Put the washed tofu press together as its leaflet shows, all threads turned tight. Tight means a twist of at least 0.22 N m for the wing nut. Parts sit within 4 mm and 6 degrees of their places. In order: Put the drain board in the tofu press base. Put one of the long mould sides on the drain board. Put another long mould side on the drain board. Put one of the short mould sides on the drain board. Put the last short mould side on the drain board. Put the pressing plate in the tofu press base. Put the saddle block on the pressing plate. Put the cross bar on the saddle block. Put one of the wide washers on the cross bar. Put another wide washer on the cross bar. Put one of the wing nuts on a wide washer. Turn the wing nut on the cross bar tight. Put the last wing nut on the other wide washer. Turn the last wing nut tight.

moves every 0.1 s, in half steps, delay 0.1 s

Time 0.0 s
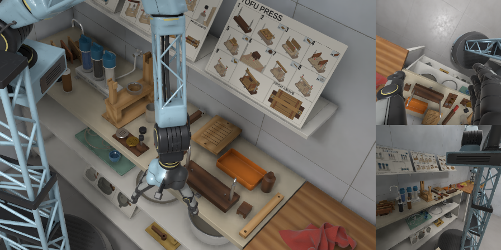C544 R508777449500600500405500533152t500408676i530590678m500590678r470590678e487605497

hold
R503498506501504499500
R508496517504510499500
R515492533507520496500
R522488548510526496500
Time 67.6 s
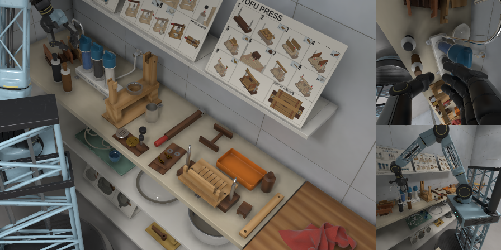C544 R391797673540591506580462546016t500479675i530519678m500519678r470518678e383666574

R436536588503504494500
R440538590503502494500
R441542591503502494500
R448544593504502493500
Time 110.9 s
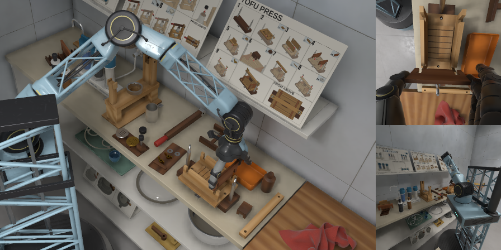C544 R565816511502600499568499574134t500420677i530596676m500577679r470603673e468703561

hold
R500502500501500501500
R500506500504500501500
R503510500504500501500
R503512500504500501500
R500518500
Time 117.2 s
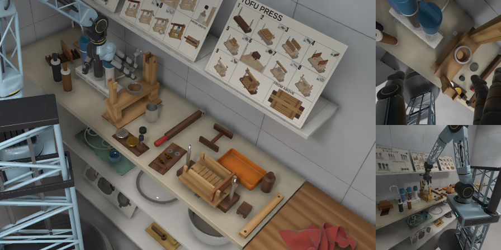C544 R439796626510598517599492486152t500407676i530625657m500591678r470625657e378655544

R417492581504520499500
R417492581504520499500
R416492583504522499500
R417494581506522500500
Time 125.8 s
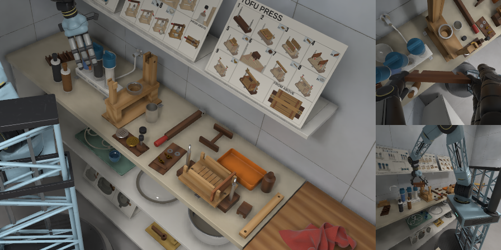C544 R422782637530595496514491401134t500419677i530599675m500577679r470600675e334668559

R586484424499516501500e537482486
R584484426500516500500e541482488
R583486430500516500500e537484492
R580488433500514500500e534488497
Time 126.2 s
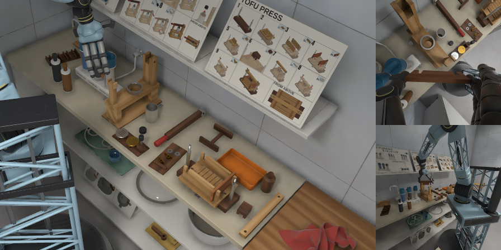C544 R439779621528596493503491400134t500419677i530599675m500577679r470600675e342664555

R583490433500514500500e537490500
R586490430500514500500e541490502
R588490427500516500500e545492503
R590492426500516500500e548492506
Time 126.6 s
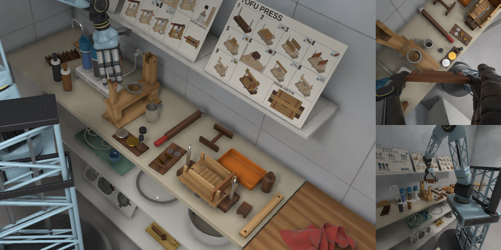C544 R455777608526596490493492401134t500419677i530599675m500577679r470600675e351661554

R591494424500516500500e552494508
R588496427500514500500e552494510
R583500433500514500500e544502522
R578500434499514499500e529514547
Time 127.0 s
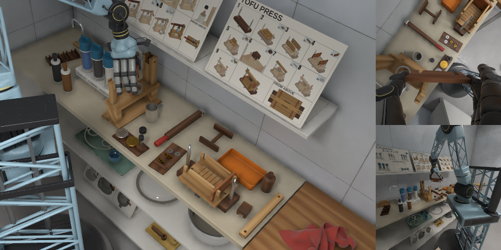C544 R473776593524596488483492402134t500419677i530599675m500577679r470600675e362659555

R576502437499512499500e521526572
R574502438501512499500e523532584
R576504437501512499500e533536585
R576508437501514499500e544542585
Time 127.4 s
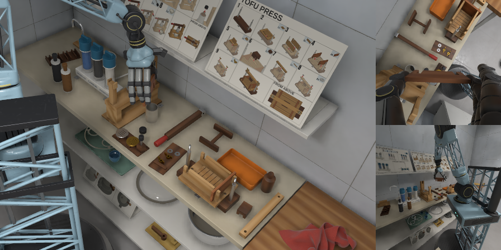C544 R489777580523596487474493404134t500419677i530599675m500577679r470600675e368663567

R574510436500514500500e553546585
R574512438500514500500e561552585
R573514437500514500500e570556583
R573518437501514499500e580552567
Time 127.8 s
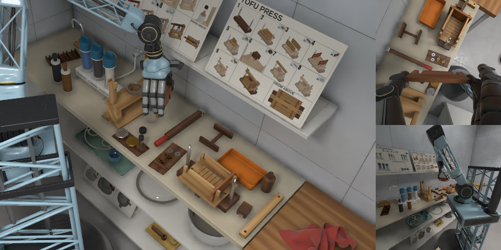C544 R504779567521597485465493406134t500419677i530599675m500577679r470600675e379672584

R573522437503514500500e589538539
R573526437503514500500
R571532436503516500500
R568540438503518500500
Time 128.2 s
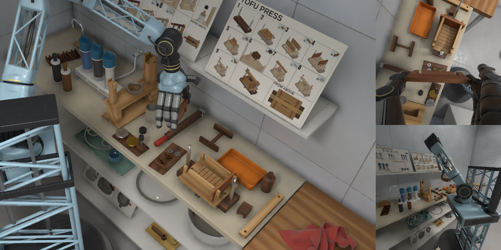C544 R519784554518597484456494410134t500419677i530599675m500577679r470600675e397680593

R567552440503520500500
R561560443503520500500
R551564452503520500500
R540566461504518501500
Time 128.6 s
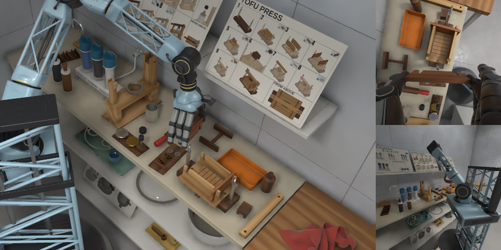C544 R532795542515598484444495417134t500419677i530599675m500577679r470600675e418687594

R533576468504518501500
R526582472504518501500
R516574482503514500500
R507552490503508500500
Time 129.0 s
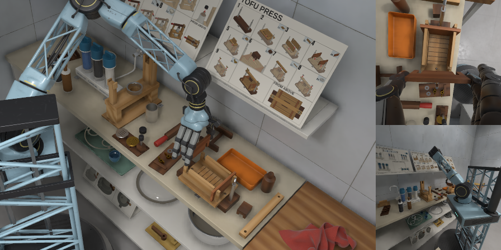C544 R538811536510598485434496425134t500419677i530599675m500577679r470600675e434696594

R500526497
hold
hold
hold
